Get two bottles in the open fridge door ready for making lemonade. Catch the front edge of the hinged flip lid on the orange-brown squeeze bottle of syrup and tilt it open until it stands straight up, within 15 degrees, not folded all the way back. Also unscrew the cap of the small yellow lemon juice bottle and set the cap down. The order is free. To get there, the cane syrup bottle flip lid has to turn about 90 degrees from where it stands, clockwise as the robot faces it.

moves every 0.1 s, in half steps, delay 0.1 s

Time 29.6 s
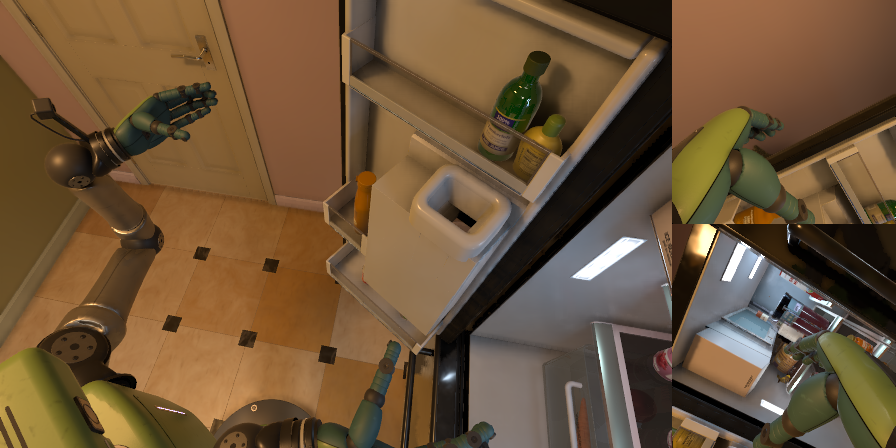C558 R524611264569483570571500430096t515488623i521606624m504606625r487607622l472604602e502592178 L439609373598485487487496401096t515512623i521394624m504394625r487393622l472396602e378701363

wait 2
Li501500500r500511501l500502501
Li502500500m501500500r500542494l502524507
Li502500500m502500500r502563467l506554496
Lr503549448l507560468
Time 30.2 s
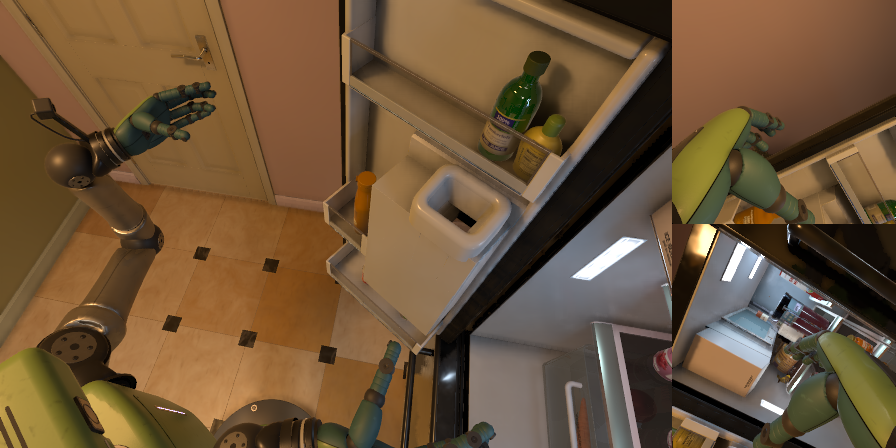C558 R524611264569483570571500430096t515488623i521606624m504606625r487607622l472604602e502592178 L439609373598485487487496401096t515512623i523395624m505394625r488439612l474425609e378701363

Lr502522458l505537455
Lr501503481l501510466
Ll500500486
Li500502501r500499495l500499494
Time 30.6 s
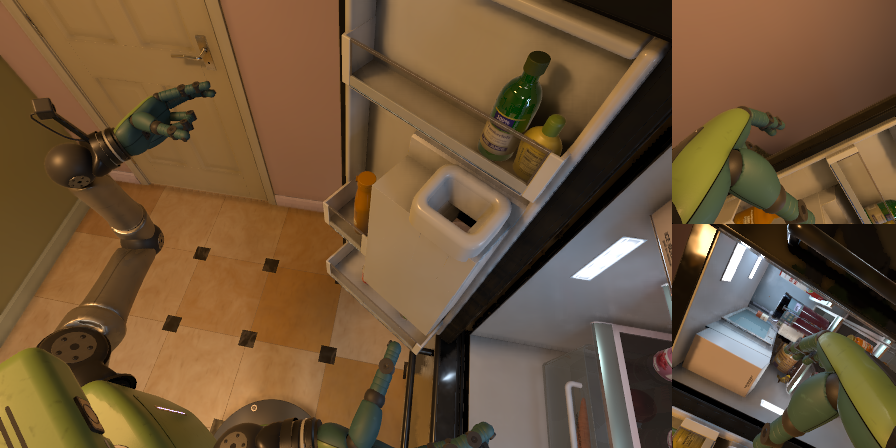C558 R524611264569483570571500430096t515488623i521606624m504606625r487607622l472604602e502592178 L439609373598485487487496401096t515512623i523394624m506394625r490461571l478462563e378701363

R496498501498498501500 L504502499502502501500t500494501i500509501m500506500
R492496502496494501500 L508504500506502505500t500489501i500514501m500512500
R484494503494488502500 L516506499512504507500t500488501i501512500m500512500
R475492506491480505500 L527508498520508511500t500487500i501510500m500512500
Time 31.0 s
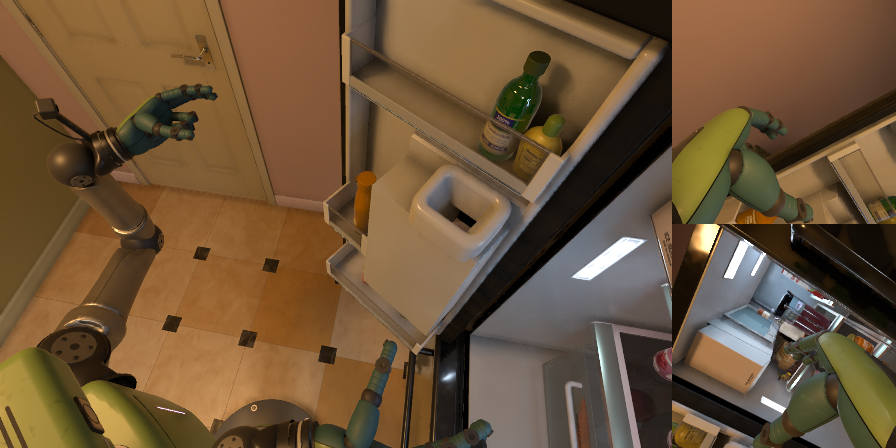C558 R522610265566486574574499433096t515488623i521606624m504606625r487607622l472604602e502592175 L441610373598489485485501401080t515502624i523408626m506405625r490460566l478461560e377701363

R467488508487476506500 L535512498525512515500t500488500i500510500m500512500
R463486509485472506500 L539514497529512519500t500494500i500504500m500511500
R461484510484470509500 L539516497530512518500t500495500i500504500m500505500
R461484510484470509500 L541516496530512518500t500496500
